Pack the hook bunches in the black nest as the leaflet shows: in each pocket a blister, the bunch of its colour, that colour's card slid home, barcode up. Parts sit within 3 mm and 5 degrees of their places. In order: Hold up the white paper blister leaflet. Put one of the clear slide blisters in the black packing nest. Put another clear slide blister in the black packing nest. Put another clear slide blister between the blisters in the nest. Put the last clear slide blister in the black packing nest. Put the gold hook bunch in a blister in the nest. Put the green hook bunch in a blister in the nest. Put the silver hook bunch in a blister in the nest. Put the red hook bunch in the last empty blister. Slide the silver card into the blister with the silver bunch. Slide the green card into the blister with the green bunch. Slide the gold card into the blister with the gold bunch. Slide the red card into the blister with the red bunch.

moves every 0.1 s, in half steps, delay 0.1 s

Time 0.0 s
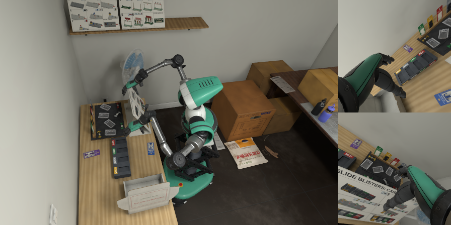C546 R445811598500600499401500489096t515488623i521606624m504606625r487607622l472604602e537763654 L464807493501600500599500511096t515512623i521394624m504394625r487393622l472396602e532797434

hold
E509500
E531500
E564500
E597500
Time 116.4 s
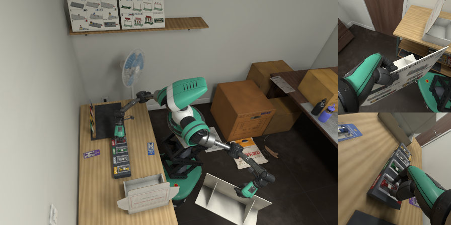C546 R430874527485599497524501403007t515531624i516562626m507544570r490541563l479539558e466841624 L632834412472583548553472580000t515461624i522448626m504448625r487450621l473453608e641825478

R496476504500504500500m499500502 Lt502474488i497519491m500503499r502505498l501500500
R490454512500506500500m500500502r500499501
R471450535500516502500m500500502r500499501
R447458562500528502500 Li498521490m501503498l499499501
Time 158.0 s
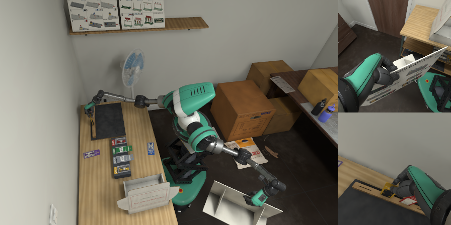C546 R360858575502596473402496480000t515539625i516553626m507544574r490540566l479540559e464830596 L644834399472583548553472580000t515460624i522448626m504448625r487450621l474453608e652825466

Rt501508498i501496498l500500497
Rm500500497r500500497
R498494500t500506499m500500497r500501498l500500498
R498474500r500501498
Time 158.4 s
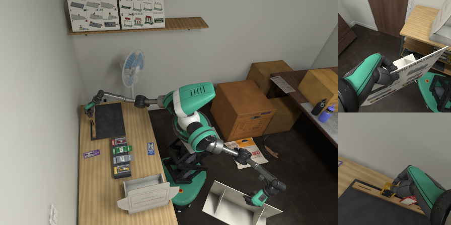C546 R360858575502596473402496480000t515541625i517552625m507544571r490540563l478540557e464830596 L644834399472583548553472580000t515460624i522448626m504448625r487450621l473452608e652825466

R500452496
R515444473498500506500i500497499
R535448443495502512500i500496499
R556466416495502514500
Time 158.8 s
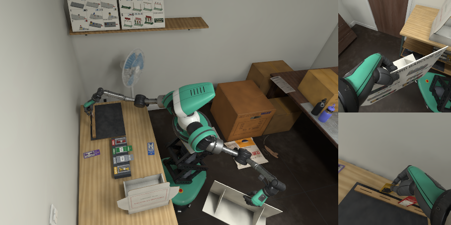C546 R361850572500596472402494480000t515543625i517552625m507544569r490541561l478540555e464829597 L644833399472583548553472580000t515460624i522448626m504448625r487450621l473452608e652825466

R569482399495502516500
R571494391493502520500
R573500391493500520500
R577504391493500520500
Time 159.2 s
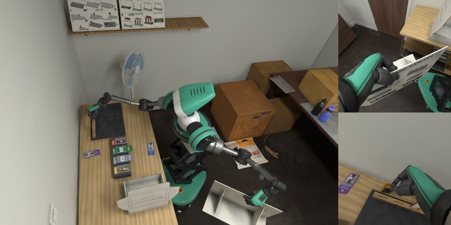C546 R374844552487594469403481483000t515543625i517552625m507544569r490541561l478540555e473844600 L644834399472583548553472580000t515460624i522448626m504448625r487450621l473452608e652825466

R579502395493502522500
R585502400493502522500
R590504404493502522500
R596504410493502524500
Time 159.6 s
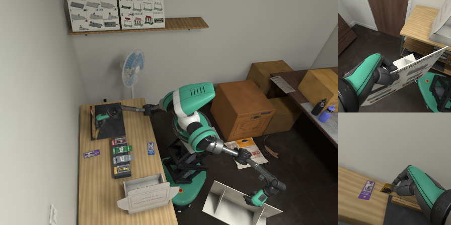C546 R391844529471589465408464486000t515543625i517552625m507544569r490541561l478540555e482857597 L644834399472583548553472580000t515460624i522448626m504448625r487450621l473452608e652825466

R600504416493502524500
R604504421493502522500
R605506425493502522500e557540475
R609506431495502524500
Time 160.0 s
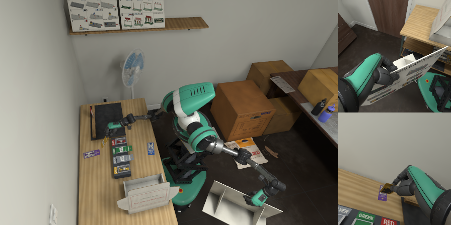C546 R413845511455580461415448490000t515543625i517552625m507544569r490541561l478540555e494868591 L644834399472583548553472580000t515460624i522448626m504448625r487450621l473452608e652825466

R613506435495502524500
R615506439493502524500
R615506443493502522500e567524479
R617506445495502522500e561518481
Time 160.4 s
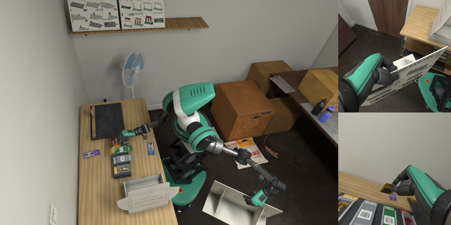C546 R434846498443571459424435494000t515543625i517552625m507544569r490541561l478540555e509875586 L644834399472583548553472580000t515460624i522448626m504448625r487450621l473452608e652825466

R617508445495502522500e539510484
R615510443495502520500e507502484
R611514445495502518500e489498475 Lt502473488r501502499l500502499
R596520450497502516500e501500470
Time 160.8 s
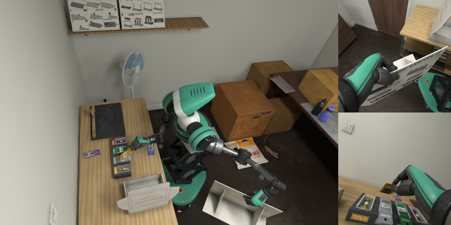C546 R460846486431558457436423499000t515543625i517552625m507544569r490541561l478540555e518878582 L644834399472583548553472580000t515460624i522448626m504448625r487450621l473452608e652825466

R578524455497502514500
R550530464500500508500
R523534475500500504500
R507524488
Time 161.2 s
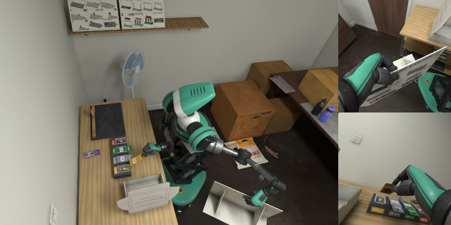C546 R480851475424548456445416503000t515543625i517552625m507544569r490541561l478540555e520878576 L644834399472583548553472580000t515460624i522448626m504448625r488450621l473453608e652825466

R500508498
hold
Rt502504498
hold
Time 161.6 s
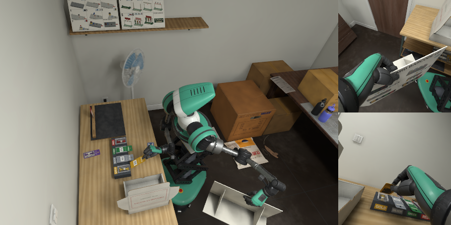C546 R481854474424548456446416503000t515543625i517552625m507544569r490541561l478540555e521878576 L644834399472583548553472580000t515460624i522448626m504448625r488450621l473453608e652825466

hold
R498512500500502500500
R496522500500504498500
R496524498500506498500
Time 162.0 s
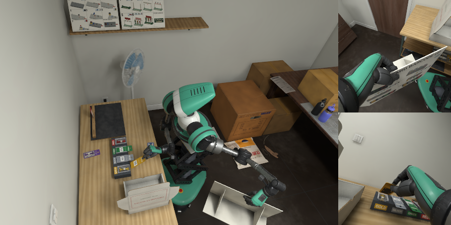C546 R481855474424548457446416503000t515543624i517552625m507544569r490541561l478540555e521878576 L644834399472583548553472580000t515460624i522448626m504448625r488450621l473453608e652825466

R496520498500506498500
R498518498 Lt502473487i498520491r500501500l502501500
R498516500
R496514502
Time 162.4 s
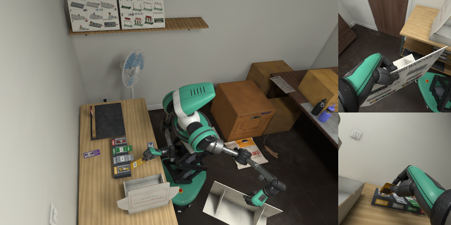C546 R480859473423549459445417505000t515543624i517552625m507544569r490541561l478540555e522878575 L644834399472583548553472580000t515460624i521448626m504448625r488450621l473453608e652825466

R492510500
R492508500
R494508500
R502514500
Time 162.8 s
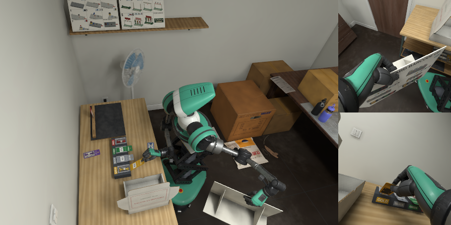C546 R479862473423549459445417505000t516543624i517552625m507544569r490541561l478540555e522878575 L644834399472583548553472580000t515460624i520447626m504448625r488449622l473453609e652825466

R508522502t499504499
R510530504
R510532504 Lr500502499l500501499
R506532502
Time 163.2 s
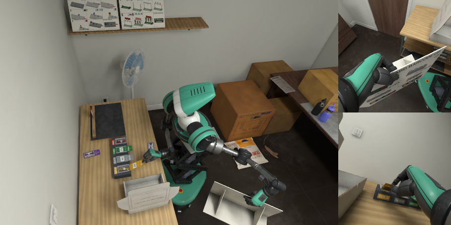C546 R480866473423549459445417505000t515542624i517552625m507544569r490541561l478540555e522878576 L644834399472583548553472580000t515460624i520447626m504448625r488449622l473453609e652825466

R502530502
R500528502
R496524500
R492520500
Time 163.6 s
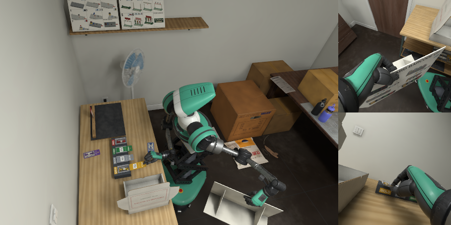C546 R482872474423549459445417505000t515541625i517551625m507544569r490541561l478540555e523879578 L644834399472583548553472580000t515460624i520447626m504448625r487450621l473453608e652825466

R488516499
R482512497t502508498i500498500
R478510497
hold
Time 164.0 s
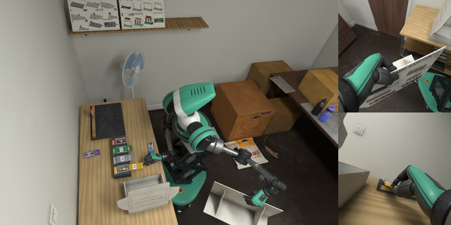C546 R481876473423549459445417505000t514537626i517550625m507544569r490541561l478540555e523879577 L644834399472583548553472580000t515460624i520447626m504448625r487450621l473453608e652825466

R482504501
hold
hold
Rt501513497i500502500
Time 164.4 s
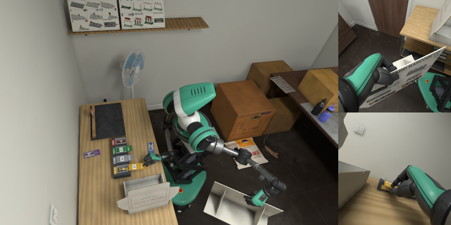C546 R481876473423549459445417505000t515535626i517549625m507544569r490541561l478540555e523879577 L644834399472583548553472580000t515460624i520447626m504448625r487450621l473453608e652825466

R486502501500502500500
hold
R490502502
R494502504
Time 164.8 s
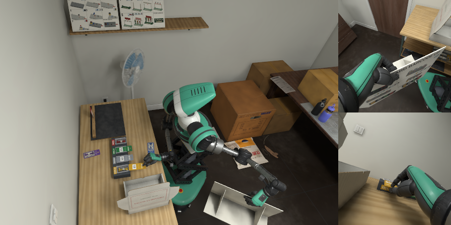C546 R481876473423548459445417505000t515536626i517550625m507544569r490541561l478540555e523879577 L644834399472583548553472580000t515460624i520447626m504448625r487450621l473453608e652825466

R500502506
R510502506e500500502
R520500507
R526494507
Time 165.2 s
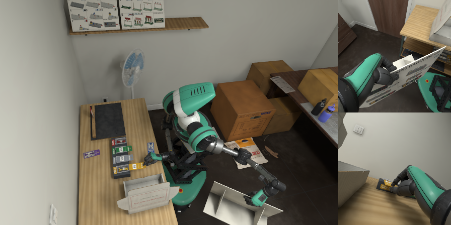C546 R482876474422548459445417505000t515540626i517553626m507544569r490541561l478540555e523879578 L644834399472583548553472580000t515460624i520447626m504448625r487450621l473453608e652825466

R530478507
R528458507t501504498i501495498
R510436502
R490422498
